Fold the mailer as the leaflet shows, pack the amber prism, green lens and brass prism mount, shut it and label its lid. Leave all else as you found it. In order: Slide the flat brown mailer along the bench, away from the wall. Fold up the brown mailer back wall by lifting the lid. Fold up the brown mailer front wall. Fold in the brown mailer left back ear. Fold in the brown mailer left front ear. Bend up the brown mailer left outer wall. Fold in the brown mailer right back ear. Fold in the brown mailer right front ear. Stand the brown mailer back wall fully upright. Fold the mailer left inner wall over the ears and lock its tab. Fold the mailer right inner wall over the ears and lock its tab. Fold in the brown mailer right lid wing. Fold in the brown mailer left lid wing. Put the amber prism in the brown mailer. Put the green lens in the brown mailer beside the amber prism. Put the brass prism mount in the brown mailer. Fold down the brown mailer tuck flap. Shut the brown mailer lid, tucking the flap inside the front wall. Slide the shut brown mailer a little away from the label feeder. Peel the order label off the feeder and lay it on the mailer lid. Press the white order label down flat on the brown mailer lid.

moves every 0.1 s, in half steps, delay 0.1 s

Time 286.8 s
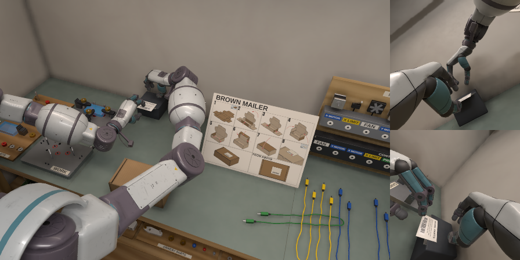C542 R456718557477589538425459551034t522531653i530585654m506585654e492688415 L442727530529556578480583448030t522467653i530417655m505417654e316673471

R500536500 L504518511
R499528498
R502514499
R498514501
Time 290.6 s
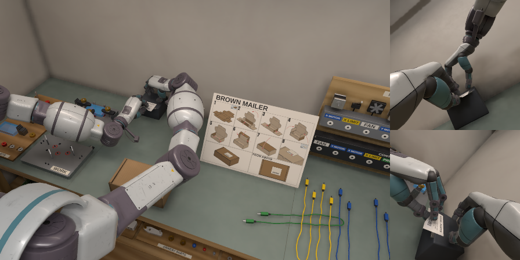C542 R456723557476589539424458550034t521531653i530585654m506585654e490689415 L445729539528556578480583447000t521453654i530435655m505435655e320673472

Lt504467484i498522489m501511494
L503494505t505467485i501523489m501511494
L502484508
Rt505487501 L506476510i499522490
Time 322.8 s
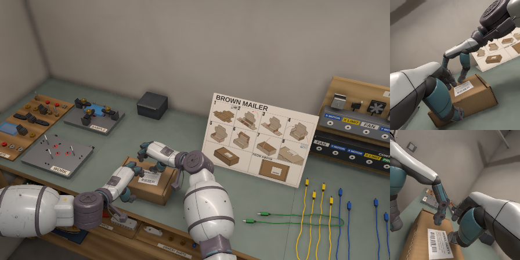C542 R460721447454583533433444549032t522531654i530583654m506583655e522702309 L449727423525586544480550416066t521485653i530399655m506399655e315675354

R498518464 L435448491e433462480
R498524485 L422438496e423456475
R498532497 L414434503e419450471
R496530500 L418438506e427454468
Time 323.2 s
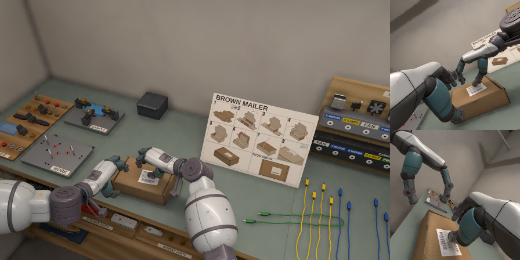C542 R459725441454583533433444549031t522532654i530583654m506583655e525706304 L435716421525586545480550416066t521485653i530399655m506399655e300667349

R498518501 L449458504
R498516501t499496500 L482488501
Rt500495501
R500514504t500493501
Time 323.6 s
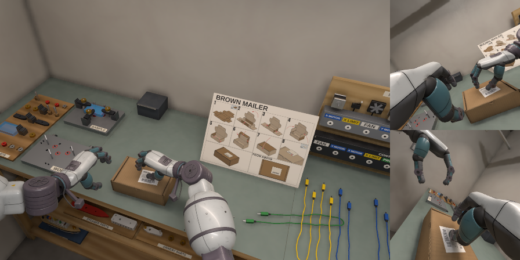C542 R459727440454583533433444549025t522538652i530583654m506583655e525706304 L426708421525586544480550416066t521485653i530399655m506399655e294663346

Rt500491502
Rt499490502
Rt498489502 L499502503
Rt499488502 L499502505
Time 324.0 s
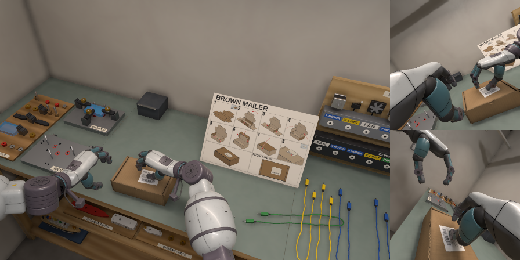C542 R459726441454583533433444549026t522537652i530583654m506583655e524706304 L425708422525586544480549416066t521485653i530399655m506399655e294663347

Rt499488502
Rt499487502
Rt499486502
hold
R499500503t499485503
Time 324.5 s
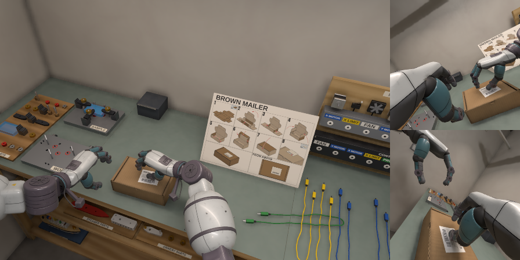C542 R459726441454583533433444549027t522536652i530583654m506583655e524706304 L425708422525586544480549415066t521485653i530399655m506399655e294663346

R501472502500502500500
R499464491t499486502
R496480472t500497500
R493514467t501507499
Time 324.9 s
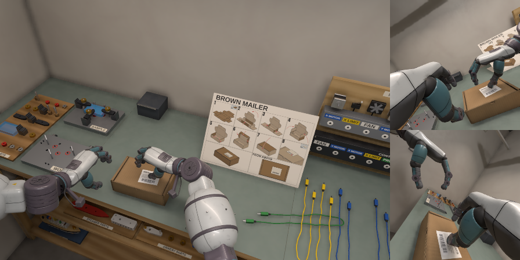C542 R458722438455583533433444549041t520522655i530583654m506583655e528705303 L425709422525586544480549415066t521485653i530399655m506399655e294663346

R496538481t501510499
R498540497
Rt500504499
R499500503
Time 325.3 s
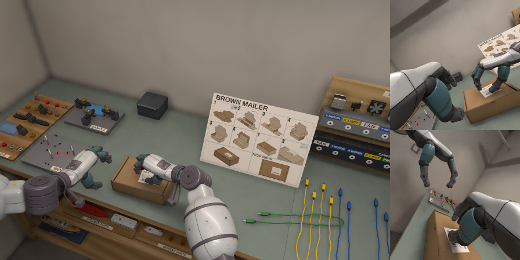C542 R458726436455583533433444549027t522536653i530583654m506583655e527708300 L425708422525586544480549416066t521485653i530399655m506399655e294663346

R499470503t499496501e510484506
R487462505t499496501e509480511
R466478508t500499500
R459516505
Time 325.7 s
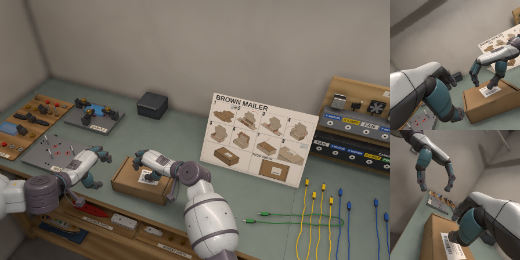C542 R455721437455583533433444549031t521532653i530583654m506583655e528706302 L425709422525586544480549415066t521485653i530399655m506399655e294663347

R477538504
R497540502
R502522499
R500496500
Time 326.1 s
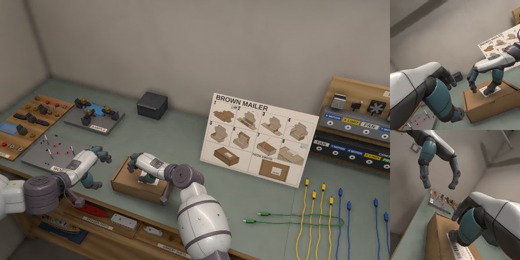C542 R452727437455583533433444549026t522537652i530583654m506583655e525708302 L425708422525586544480549416066t521485653i530399655m506399655e294663347

R499468503t499494502
R501460513t500494502
R506480527t500499500
R506516527
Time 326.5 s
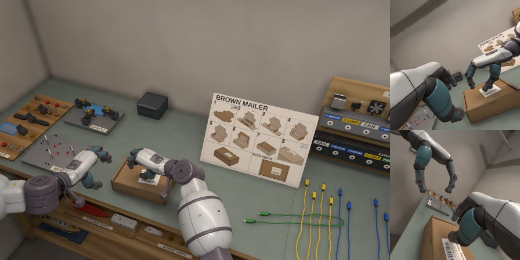C542 R453722440455583533433444549032t521531654i530583654m506583655e524706305 L425708422525586544480549415066t521485653i530399655m506399655e294663347

R503538517e483504510
R501538506
R501520502
R500498500
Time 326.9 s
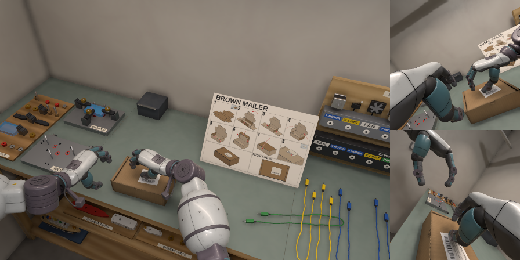C542 R453726442455583533434444549026t522537652i530583654m506583655e522706306 L425708422525586544480549416066t521485653i530399655m506399655e294663346

R498470501t499494502
R500462512t499494502
R506480527t500499500
R505514529
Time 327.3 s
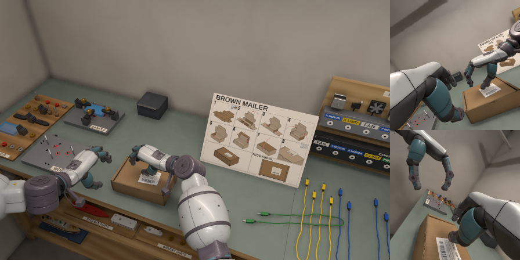C542 R454722444455583533433444549032t521531654i530583654m506583655e522703308 L425709422525586544480549415066t521485653i530399655m506399655e294663346

R503538517
R500540504
hold
R500498500
